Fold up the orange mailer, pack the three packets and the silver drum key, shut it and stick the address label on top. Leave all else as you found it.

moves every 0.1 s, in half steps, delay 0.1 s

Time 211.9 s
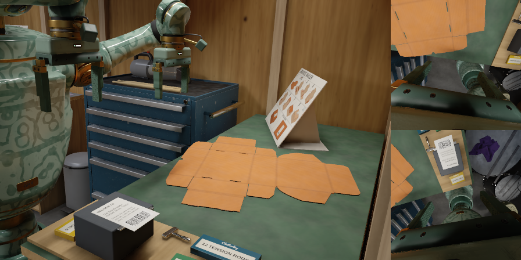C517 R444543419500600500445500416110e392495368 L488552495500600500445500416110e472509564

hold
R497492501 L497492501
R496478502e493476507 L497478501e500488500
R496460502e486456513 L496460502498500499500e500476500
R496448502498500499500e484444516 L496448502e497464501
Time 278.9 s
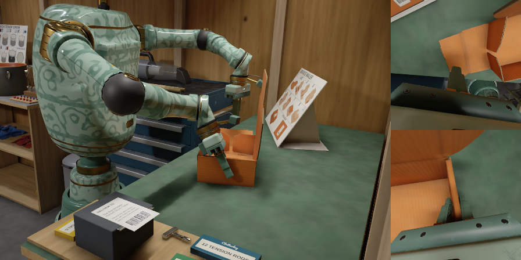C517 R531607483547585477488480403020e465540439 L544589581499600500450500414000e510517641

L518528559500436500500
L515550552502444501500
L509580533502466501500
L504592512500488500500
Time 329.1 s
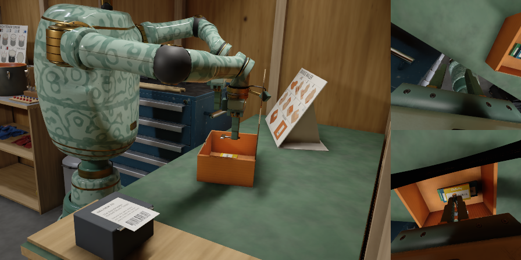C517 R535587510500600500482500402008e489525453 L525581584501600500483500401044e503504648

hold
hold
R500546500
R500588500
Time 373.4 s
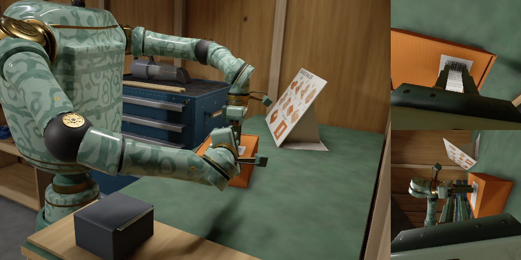C517 R530573470526500597525597494012e447554404 L533591504503600499474500403030e512525572

L429508521500500500500
L453516511502500497500
L481524504505500496500
L497518501501500503500
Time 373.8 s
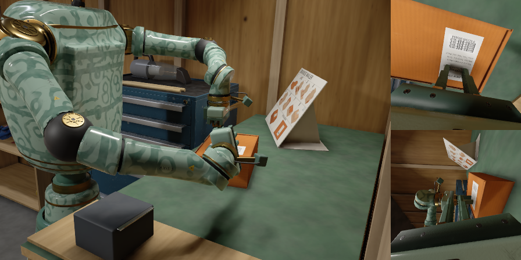C517 R530573470526500597525597494012e447554404 L523594506506600500474502404030e512526576

L499506502495500511500
L499492502497500508500
L496480502501500498500
L478484507
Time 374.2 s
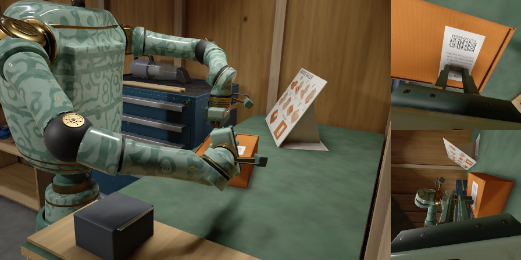C517 R530573470526500597525597494012e447554404 L523593506502600499474500404030e512525577

L463498511
L472516509502500497500
L489524502503500495500
L498518499499500502500
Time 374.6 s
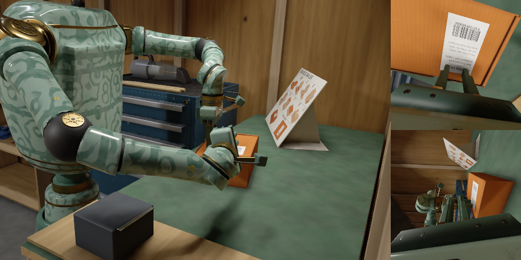C517 R530573470526500597525597494012e447554404 L518594508505600500474502404030e512525578

L498508499495500511500
L499508502495500511500
hold
hold
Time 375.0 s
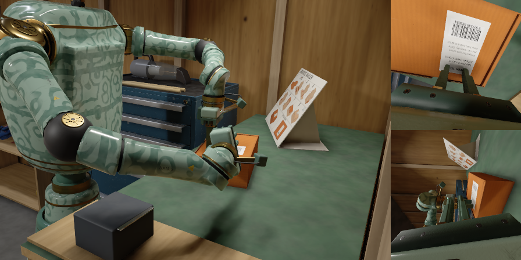C517 R530573470526500597525597494012e447554404 L518594508500600497474498404030e511526579

R497490491 L499488502
R495482479 L498464503
R491478474 L491432516
R488478475 L480416532500500500500
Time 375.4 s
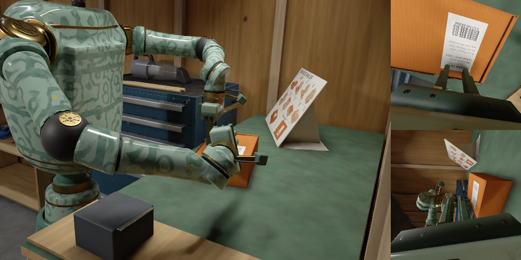C517 R529570466526500597525597493012e445553401 L517587509500600497474497403030e511521581

R490476476 L467424555
R491478474 L458442575
R490478476 L455454586
R490480479 L456458581
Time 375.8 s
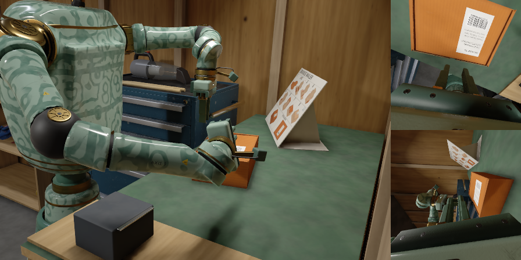C517 R527566461526500597525597493012e442550398 L509574523500600496474497403030e508512596

R493486485 L469474552
L489490519
hold
L500500500
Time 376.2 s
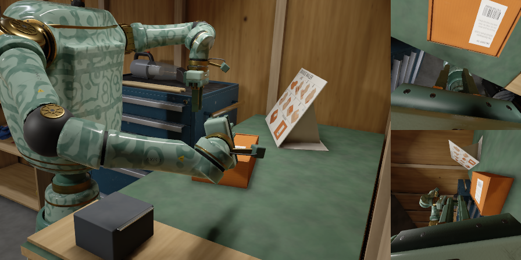C517 R527564459526500597525597493012e442549396 L506571529500600497474497403030e505510602

hold
hold
hold
hold
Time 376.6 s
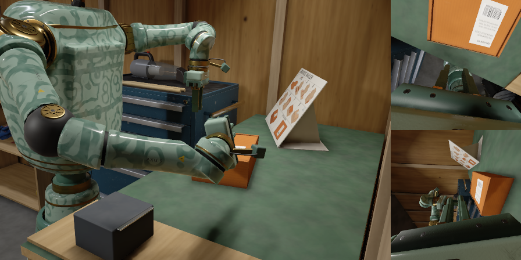C517 R526564459526500597525597493012e442549397 L506571529500600497474497403030e505510602

hold
hold
hold
hold
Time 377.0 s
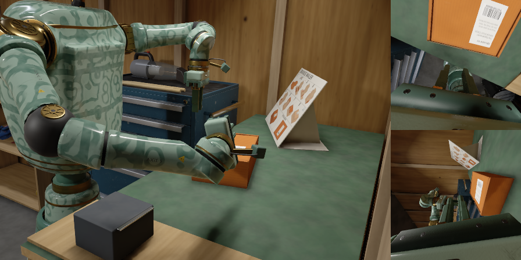C517 R527564459526500597525597493012e442549397 L506571529500600497474497403030e505510602

hold
hold
hold
hold
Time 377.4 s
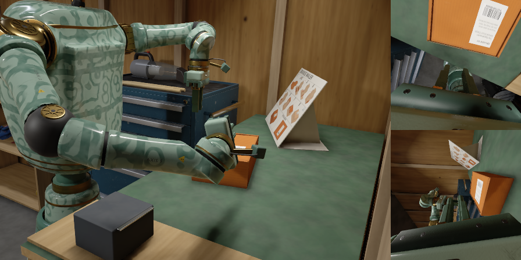C517 R527564459526500597525597493012e442549397 L506571529500600497474497403030e505510602

done
